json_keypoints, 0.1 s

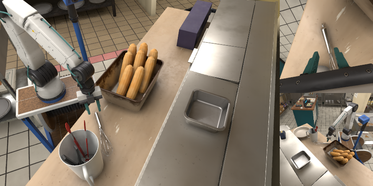R 619 196 96, 25 -1 -97, 1 100 -1, 42. Camera 1248 208 912, -61 23 -76, 36 93 -1
{"arm": {"points": [588.7, 197.3, 211.7, 618.8, 164.3, 96.0, 619.2, 226.8, 95.2]}}

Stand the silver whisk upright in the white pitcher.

{"arm": {"points": [587.9, 197.0, 204.1, 609.5, 167.0, 85.8, 608.8, 229.4, 86.3]}}
